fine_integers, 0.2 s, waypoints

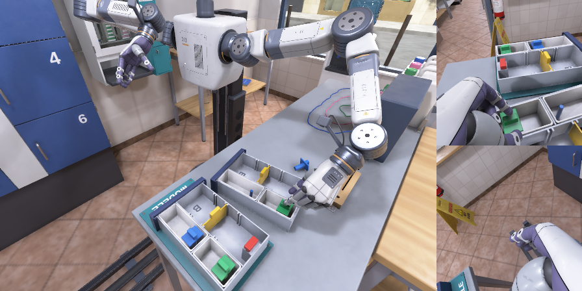R 433 44 1171, 39 73 -56, 67 -65 -36, 96, tips 15 -12 123, 21 106 124, 4 106 125, -13 107 122, -28 104 102. L 372 612 967, 7 -50 -87, -99 -13 0, 12, tips 15 -31 124, 14 -71 127, 7 -44 74, -10 -40 66, -21 -39 59. Base. Camera 767 709 1424, -58 -52 -62, -67 75 -1
43341,4417,117108,-22079,-7073,-8868,9600,1493,-1202,12307,2112,10564,12424,394,10633,12532,-1255,10668,12163,-2816,10436,10223,37207,61243,96682,20673,-18076,5577,1179,1500,-3069,12385,1379,-7142,12743,667,-4354,7399,-1004,-4014,6567,-2144,-3923,5924,0,0,0

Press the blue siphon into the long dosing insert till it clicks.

43295,4446,117158,-22073,-7077,-8868,9600,1492,-1200,12307,2113,10562,12425,393,10631,12533,-1256,10666,12164,-2816,10434,10224,37120,61225,96676,20667,-18069,5577,803,1539,-3122,12385,1428,-6444,12550,662,-4344,7398,-1008,-4022,6583,-2127,-3936,5927,-45,-2,-11
